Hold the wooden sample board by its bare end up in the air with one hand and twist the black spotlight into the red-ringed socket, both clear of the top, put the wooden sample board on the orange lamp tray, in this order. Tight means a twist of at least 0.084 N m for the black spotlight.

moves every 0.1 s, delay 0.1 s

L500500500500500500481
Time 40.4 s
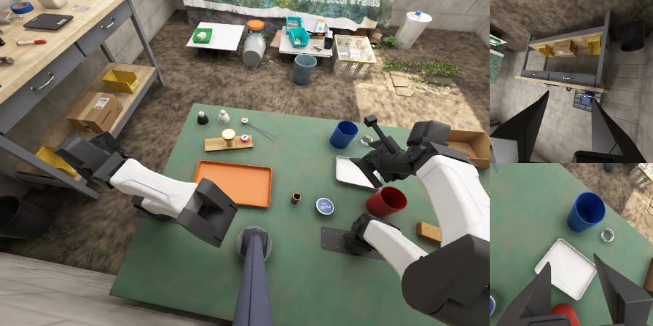C558 R594632342504585553575463554075 L385633333434543561430494429075

L501498506500502499500
L503494515500505499500
L507489529499511497500
L512483544498517496500
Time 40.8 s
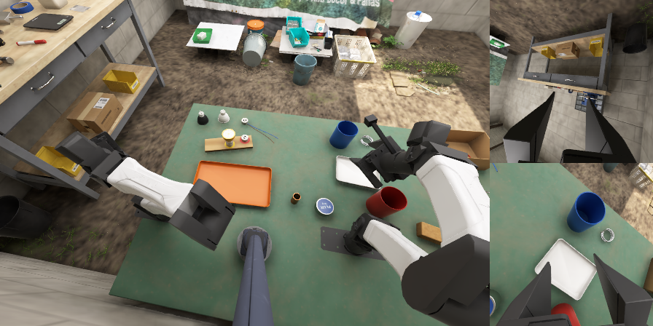C558 R594632342504585553575463554075 L387633337437545563427495432056

L518483554498521496500
L523486558497522496500
L528490555497521496500
L532492552496520496500
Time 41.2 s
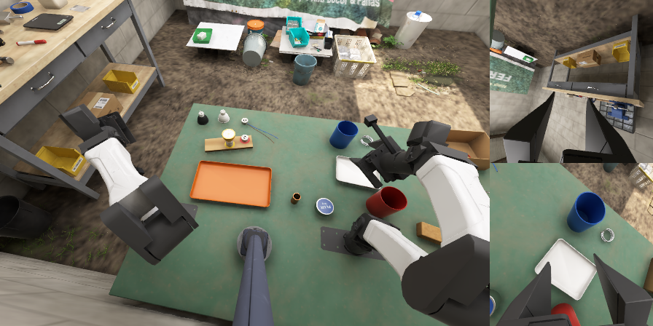C558 R594632342504585553575463554075 L394629355459552575412498453056

L536493549496520497500
L539493548496519498500
L542496546496518498500
L544499542496517498500
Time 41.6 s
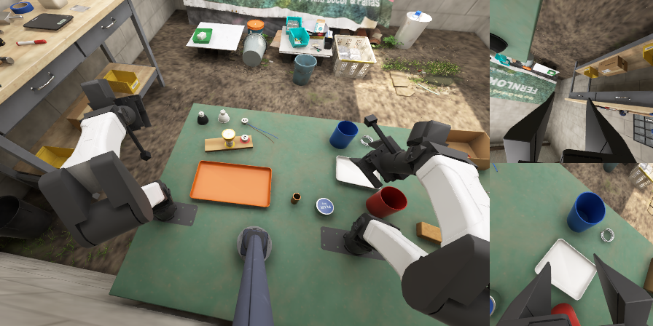C558 R594632342504585553575463554075 L408628373481559578403499477056

L547501539496516499500
L549502537496516499500
L551503534497516500500
L552504531497515500500
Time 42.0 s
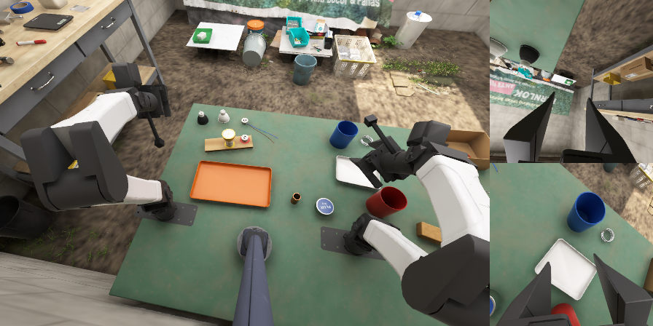C558 R594632342504585553575463554075 L426630386499564576400500498056

L554506527497514500500
L555508524497513501500
L548507518497511501500
L537505513498509500500
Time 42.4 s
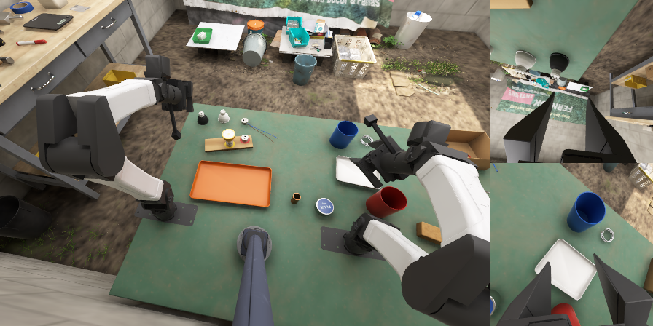C558 R594632342504585553575463554075 L445634394512568572401500516056

L524502509499506500500
L513501506
hold
hold
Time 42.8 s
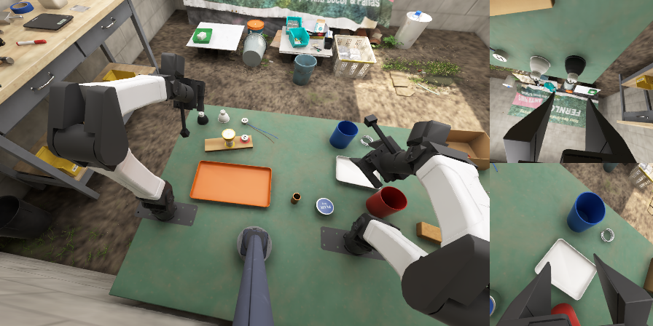C558 R594632342504585553575463554075 L453635397516570570403500523056

hold
L501506504501501501489
L501515506501501502500
L503523509502502503500
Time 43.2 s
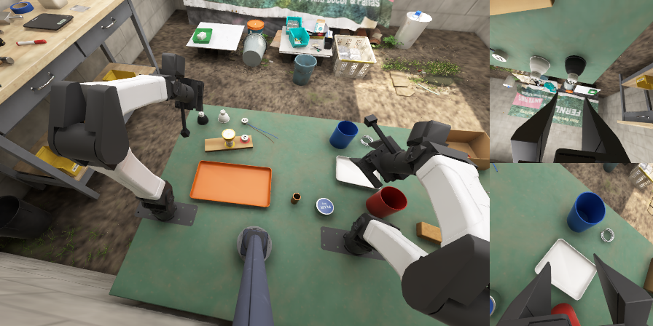C558 R594632342504585553575463554075 L453636397517569570403499524045

L504529510501502503500
L504529509501502502500
L504526508
L503519505
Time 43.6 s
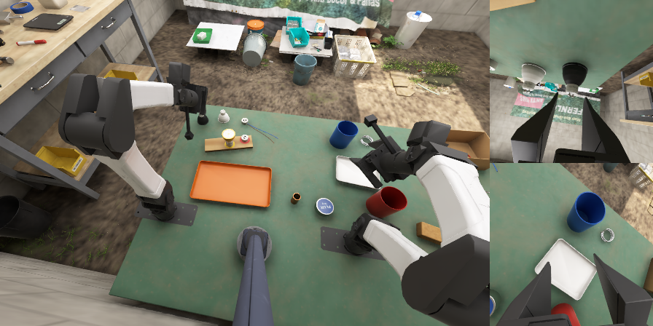C558 R594632342504585553575463554075 L454644401516568572403497525045

L502514503
hold
L500508500
L500506499
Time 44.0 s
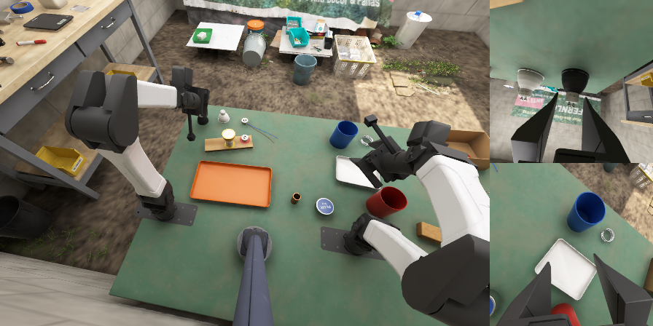C558 R594632342504585553575463554075 L455647403517567572403497525045

L500506499499501501460
L500506498499501501460
L500505498499501501464
L499506498
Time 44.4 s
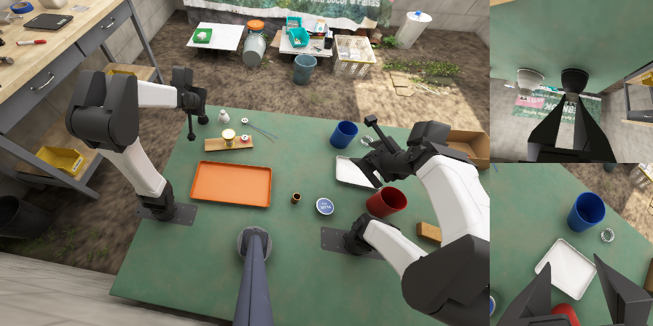C558 R594632342504585553575463554075 L455647403517567572403497526020

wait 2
R498492503503495496500 L500491500500500501500
R496484506507489492500 L501476502502500500500
R494474508511481486500 L504460500502501497500
R491468510513475482500 L511449497501501494500
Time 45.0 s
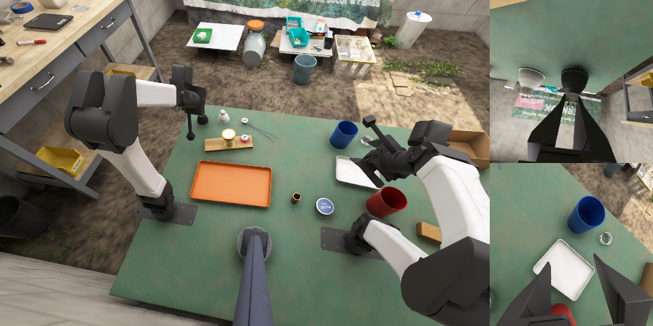C558 R593630343504583556569457559075 L455645402517568571403497526020

R488465510514471480500 L523446489498502488500
R485467509515469479500 L532449479495502483500
R479470507515469480500 L541455469492503479500
R474473504514469480500 L546459464490503477500
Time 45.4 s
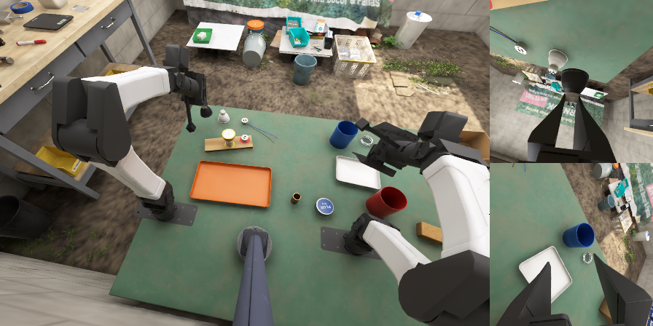C558 R589620345501572569532434568075 L463629397529569566405513527020

R470475503513469481500 L546463463487503477500
R468476502513468481500 L545468464483502478500
R467477500514468481500 L544480465477501480500
R467477499515468481500 L545490465471501481500
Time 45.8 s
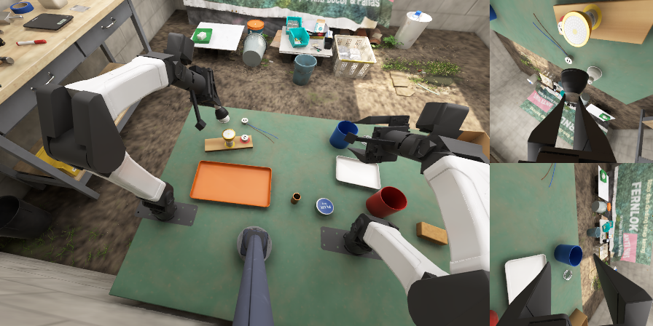C558 R578614345488564576489423563075 L479619383549571551413544523020

R466478497516469482500 L544496467468501482500
R466478495517469482500 L542497468466500483500
R465479493518469482500 L540494468464499486500
R466479492519469482500 L538492470463499488500
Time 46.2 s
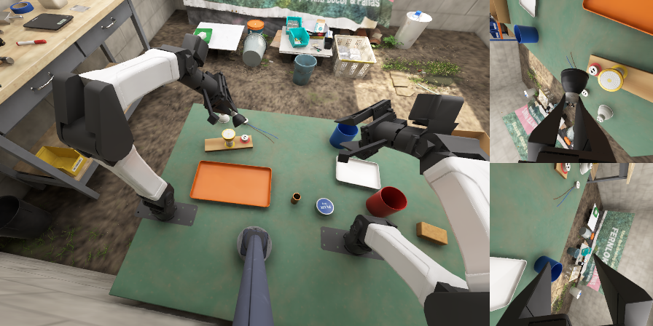C558 R566608344471555578451421537075 L494618371565573522426567500020

R467479491520470483500 L536489472463498490500
R468479490520470483500 L534489472462498491500
R469479489522470484500 L533487473461498493500
R470479487523470484500 L531487476461498495500
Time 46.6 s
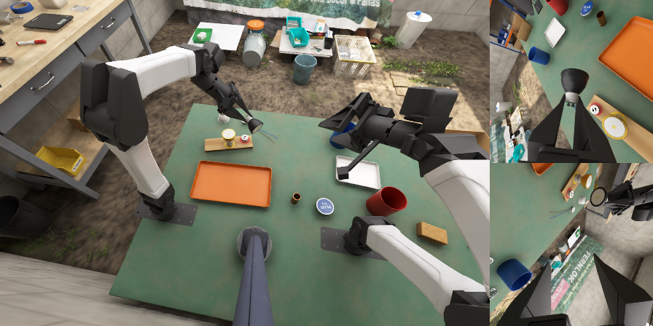C558 R555603340452547575428431497075 L507615360574567490434567466020

R472480487524471485500 L529487480461497498500
R472482487523472486500 L527487484461497500500
R473487494520477488500 L526486486462497501500
R474494501515482490500 L525486488463497501500
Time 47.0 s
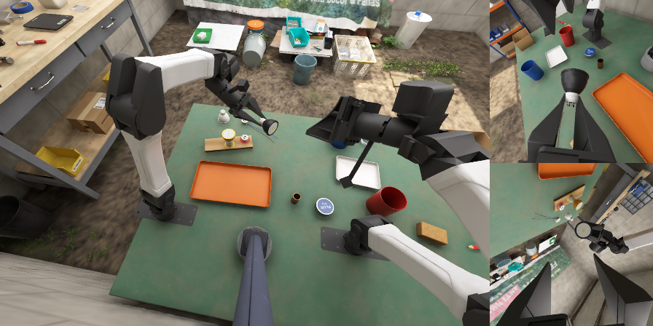C558 R545599335435539566425452455075 L517611353576554464437544436020

R479501507508490494500 L521488489469498501500
R485506508502496497500 L516491492477499500500
R491504506 L510493496487499499500
hold
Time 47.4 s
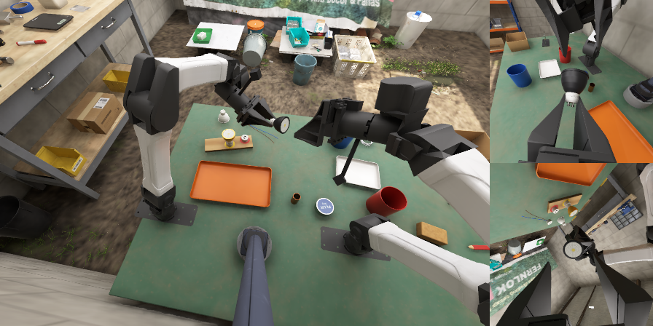C558 R538600337430539560428461442075 L523608350576541449439518423020

L503497500497500499500
hold
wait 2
R494505505
R489508510499499500500
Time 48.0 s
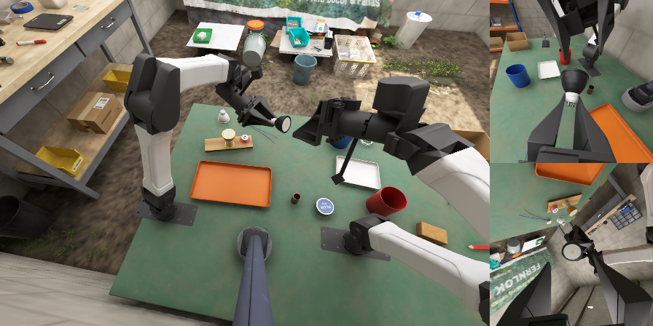C558 R537600337430538561428461442075 L524608350576540449439517422020

R482511517499499501500
R478512521500498501491
R476509522502498502500
R478505520
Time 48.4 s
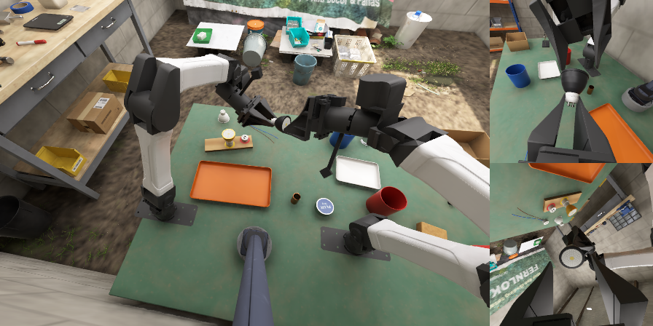C558 R531602343428537559430461440066 L524608350576540449439517422020

R483504515501500501500
R488504510
hold
hold
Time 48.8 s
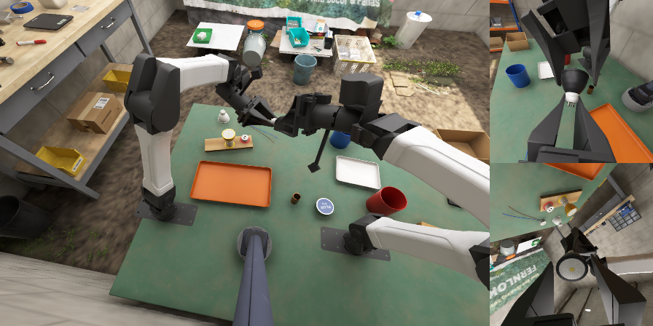C558 R526605348428537559431461439066 L524608350576540449439517422020

hold
R497496503501500501460
R497496503501500501460
R497496502501500501460
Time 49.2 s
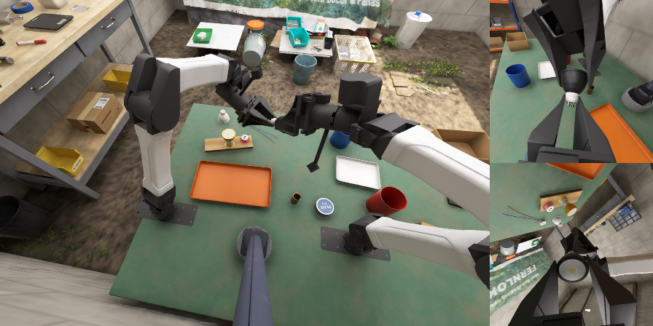C558 R525605348428536559431461439049 L524608350576540449439517422020

R498496502501500501490
R498496502501500501490
R498496502501500501490
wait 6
L502497500498500499517
hold
hold
hold
hold
hold
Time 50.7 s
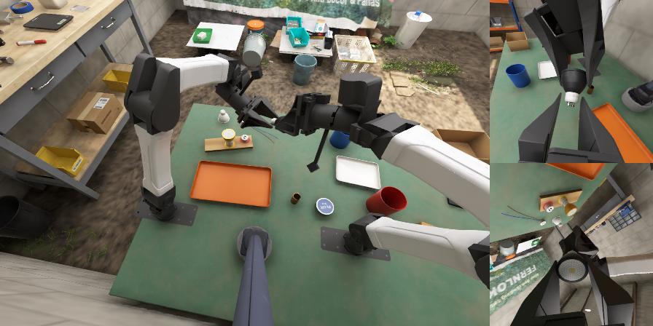C558 R525605348428537559431461439048 L524608350576540449439517422037

L498497503499500499538
L491496509500500500500
L482496512504502499500
L474496514511503497500
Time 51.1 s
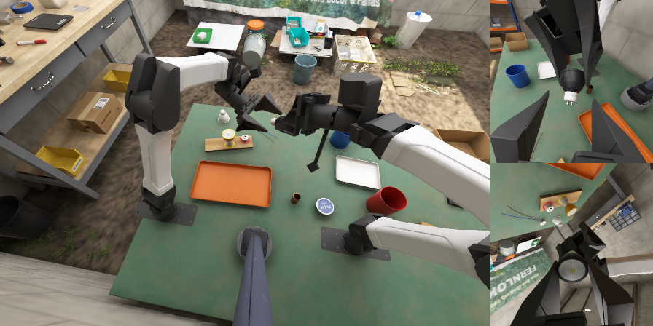C558 R525605348428537559431461439048 L522607351576540449439517423075

R497495504499500499500 L469501509522506493500
R496494508497501495500 L469506501533510488500
R494488513493502490500 L470509494540513485500
R492481518488502485500 L470508491543514485500
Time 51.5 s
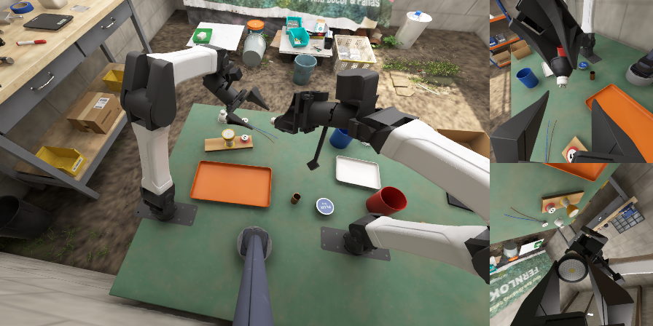C558 R525605350430542558429462441048 L511608353576546455436545438075

R491475522485503481500 L469510493544515487500
R491475524483503480500 L470513497544516489500
R492480519484502481500 L470517500544516490500
R494487513487502485500 L471518502543516491500
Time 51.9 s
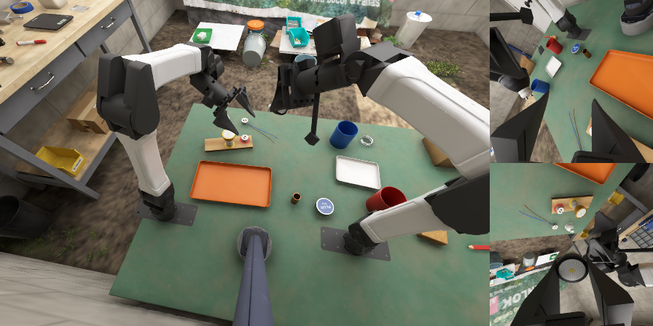C558 R522596358445567550418469451048 L500612351577555467439578486075

R496493506491501490500 L471518505543517493500
L472518508543518495500
R498500502499500498500 L472519511543518497500
L472519513543518498500
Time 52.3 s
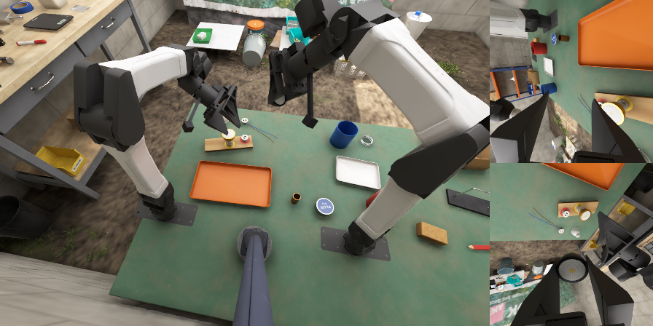C558 R521594360453577543415473456048 L490619353577562481449576541075

L472521516543519500500
L473523518542520502500
L472528522541521504500
L472532526539522506500
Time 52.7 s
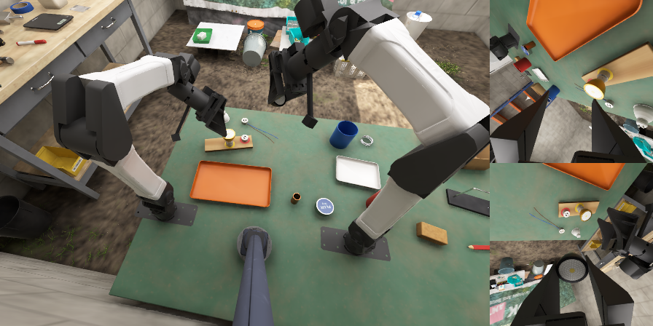C558 R521594360454577543414473456048 L481627359574567497466542584075

L474536527534520507500
L479539522527517507500
L485536514518511505500
L492530507
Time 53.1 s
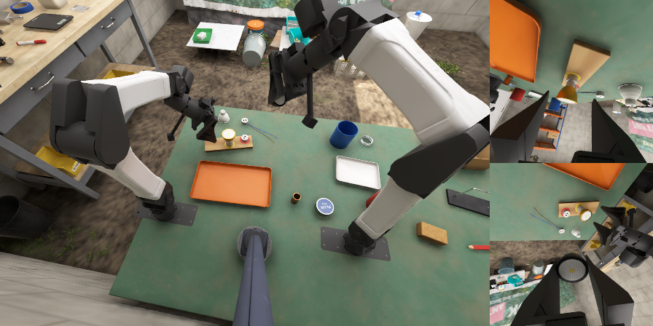C558 R521594360454577543414473456048 L472640367569572507487502599075

L495521502
L497512500500500501500
hold
hold
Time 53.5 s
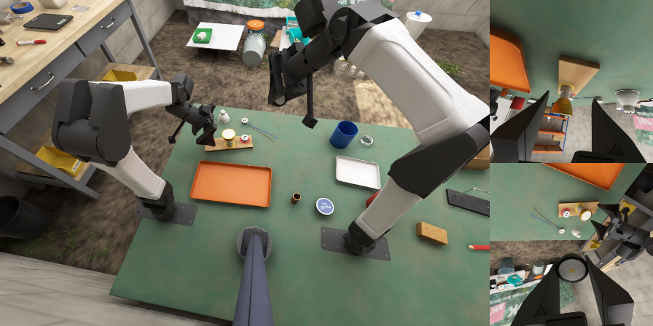C558 R521594360454577543414473456048 L471645368569572509490497599075

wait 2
L499509500500500500500
L500513500500501499500
L500520500501501498500
L499523500
L499524500501501498500
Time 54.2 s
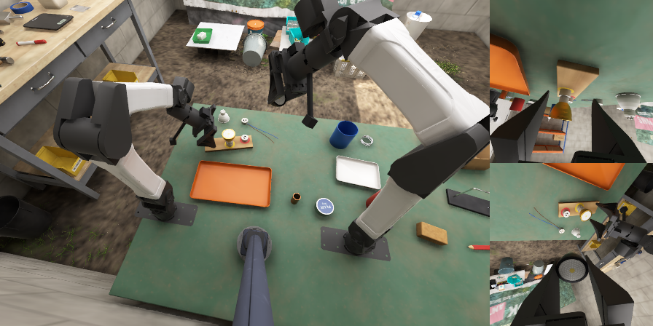C558 R521594360454577543414473456048 L471649369569571509490497599075

L499522500
L499517499
L500512498
hold
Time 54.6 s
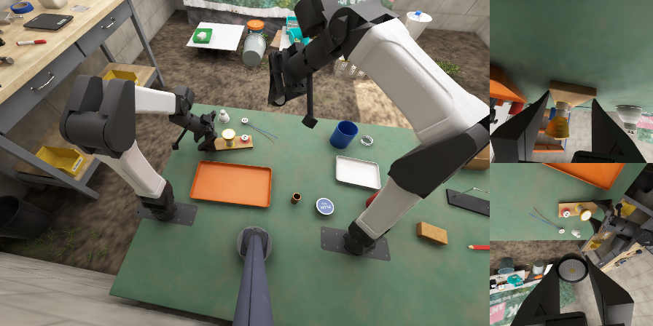C558 R521594360454577543414473456048 L471656369570571510491495599075

hold
L500506499500500499460
L500506499500500499460
L500506499500500500460
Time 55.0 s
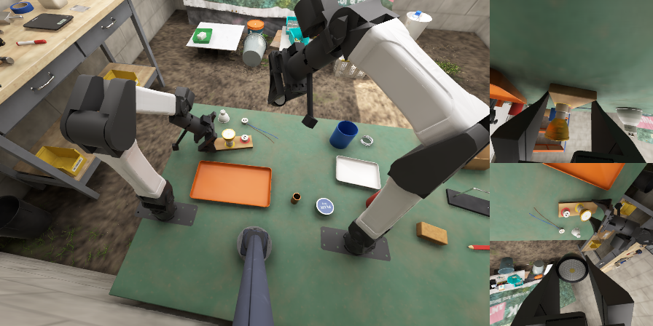C558 R521594360454577543414473456048 L471656369570570510491495599064

L500506497499500500490
L499506498499500500490
L500506497499500500490
L500506497
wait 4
L501492501501500499500
L503477504503500499500
L506463504
L508451507506500498500
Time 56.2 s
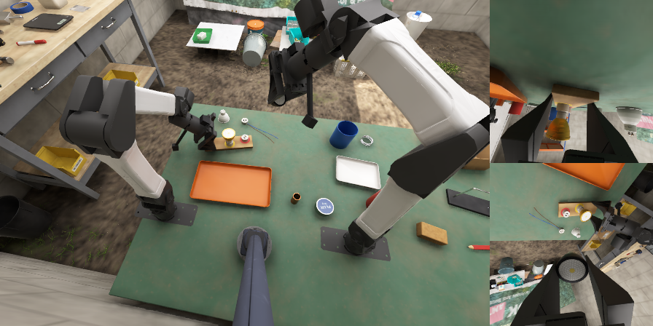C558 R521594360454577543414473456048 L471655368570570509491496599059

L510448506510498500500
L510451503513496504500
L510457500514495508500
L511460499515494510500
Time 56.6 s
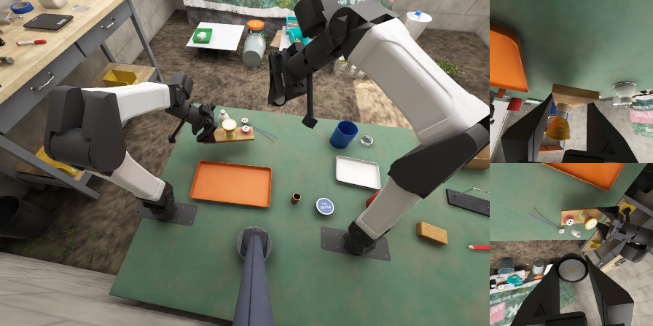C558 R521594360454577543414473456048 L473641368567572517488489599059

R495506503499499500500 L511461499517493510500
R491513505498499501500 L511459499518492510500
R487520508498499502500 L512458499518492510500
R486525510498499502500 L512458499518492509500
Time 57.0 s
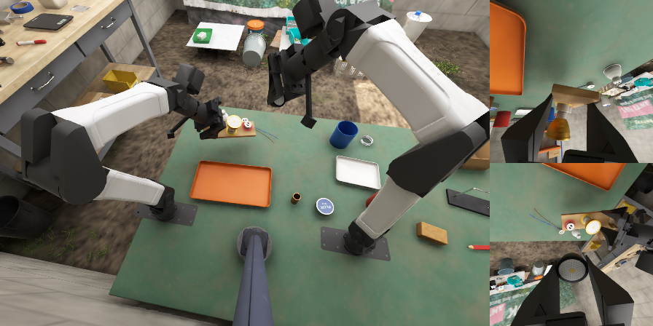C558 R520595361453578542415473456048 L475631366552579534483470594059

R485528510497499502500 L512461499517492509500
R484529510497499502500 L511464499515493509500
R486524508497499502500 L510468500513494507500
R489518506 L509473501511496504500
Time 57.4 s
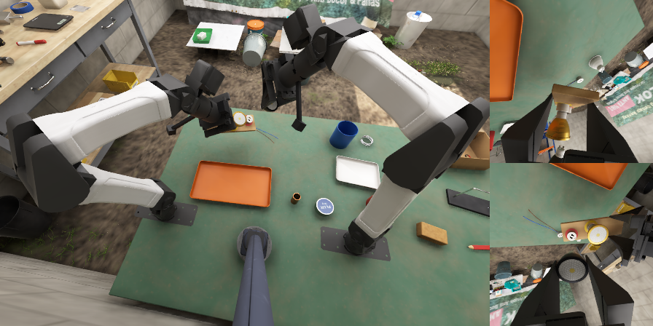C558 R516604364452578540415470456048 L477621364534579551482452586059

R492511503498499501500 L507481503
hold
L506490504
hold
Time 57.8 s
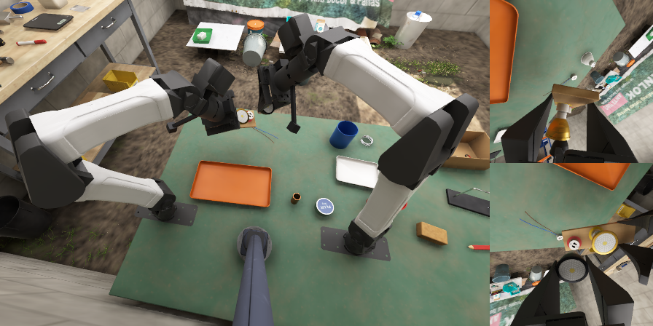C558 R515607366451578539416470456048 L478616364528577558483445582059

hold
hold
R494507503500499500500
R491511506501498499500
R487513508502497499500
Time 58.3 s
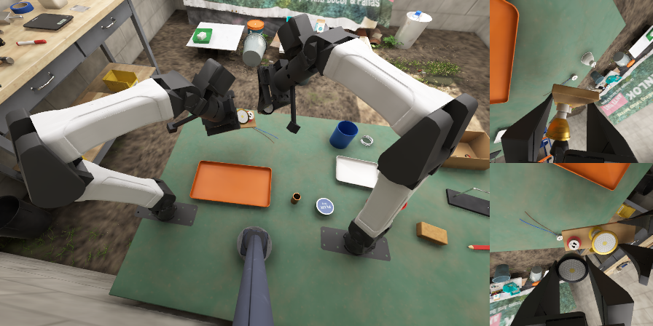C558 R515608366451578539416470455048 L479616363528577558483445582059

R485514509503496499500
R486513508
R489513507501499500500
R492511505
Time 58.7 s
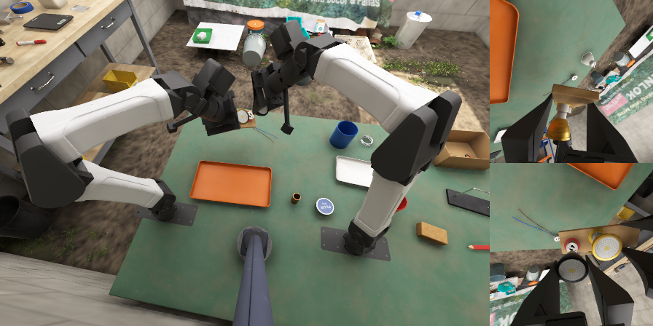C558 R510612369451578539417471452048 L479616363528577558483445582059

R495510503
hold
R497507501
hold
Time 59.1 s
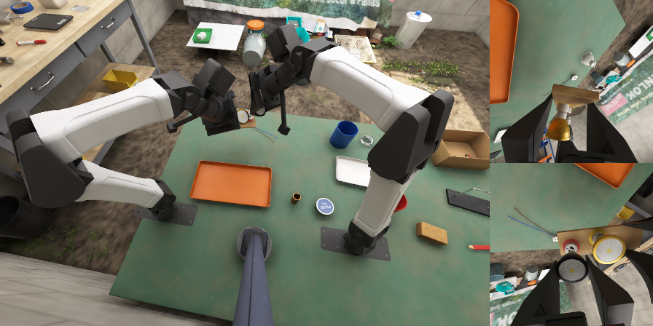C558 R509613370450577539417471452048 L479616363528577558483445582059

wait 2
R501507505498501500500
R504509507497501501500
R499509504499501499500
R496505500501500497500
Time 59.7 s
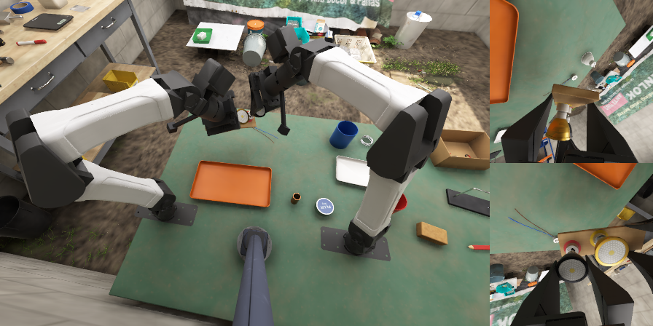C558 R510615370450578538417470453048 L479616363528577558483445582059

R495504500502500496500
R494504499 L504490505
R493504499
R493504500
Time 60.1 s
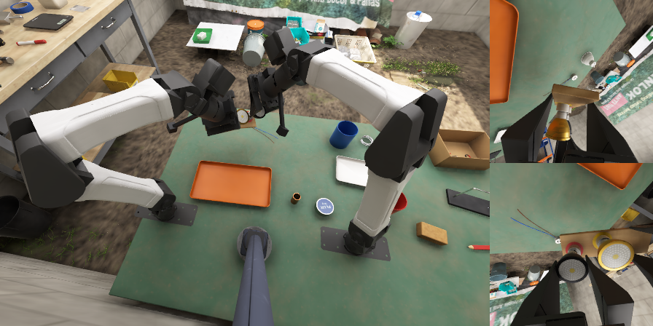C558 R509616370453579539416474453048 L478617363527577557483445582059

R493505502501500500500
R493505504
R493506505
R493507505501500501500 L506489505504499496500
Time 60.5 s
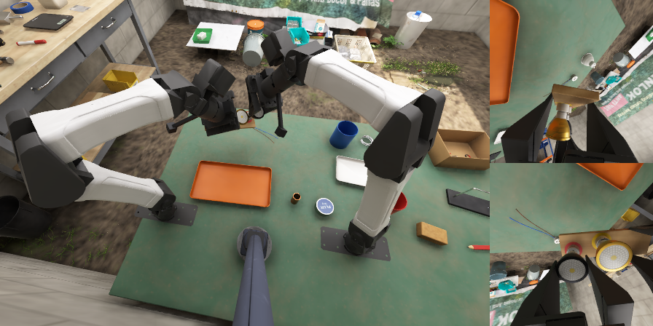C558 R508616370453579540416475452048 L478617363527577558483445582059

R493506506
R493507505
R495508502 L508490505
R496508501499500499500
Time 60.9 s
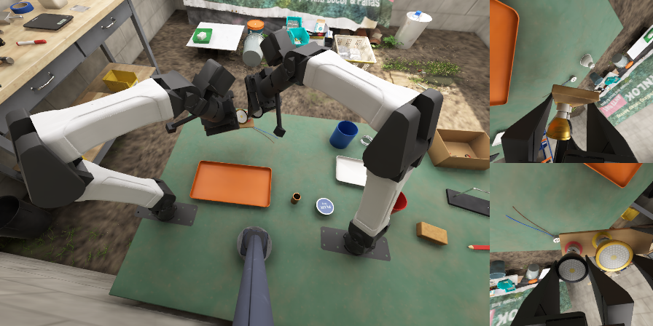C558 R507617371453578541416475452048 L477617363526577558482445581059

R497508501
hold
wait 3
R495504502
R493502502500500501500
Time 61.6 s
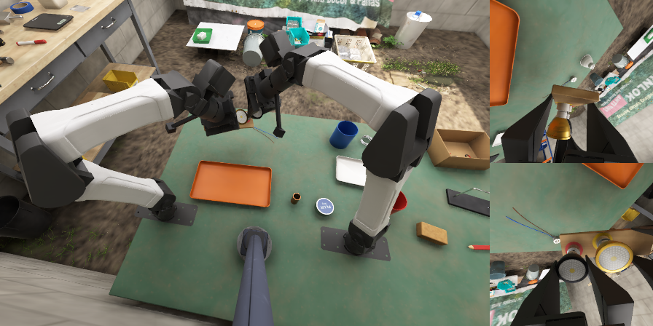C558 R507617371453579540416475452048 L477617363525577558483445582059

R492501502
R492501502
R492501503
R492500503501500502500
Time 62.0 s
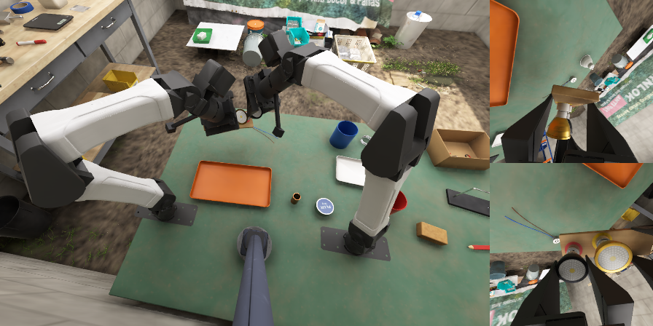C558 R506617371453579540416475452048 L477617363525577558483445581059

R492501503
R492502504
R493503505501500501500
R493504505
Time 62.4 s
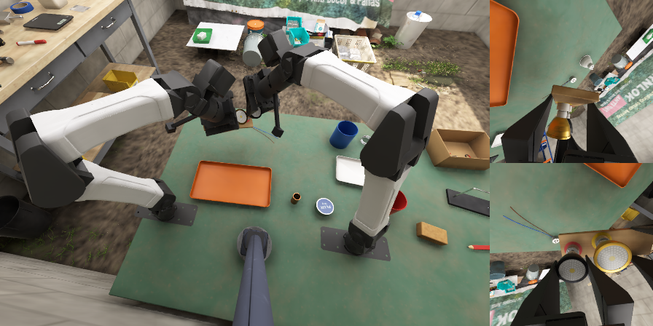C558 R506617371453578540416474452048 L477617363525577558483444581059

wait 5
R494504504
R494505504
R493505504
R493506503
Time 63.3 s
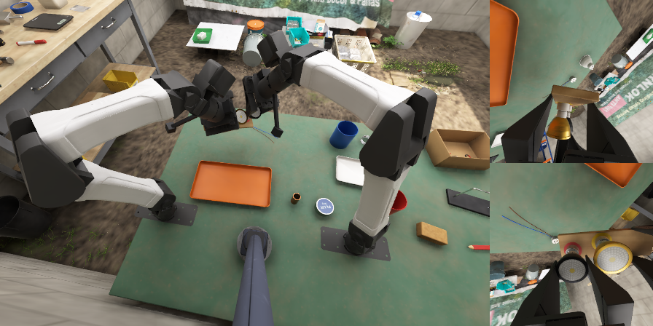C558 R506617371453578541416474452048 L477617363525577558483444581059

R493505503
hold
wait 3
R497506504496500506500
R499507506491501511500
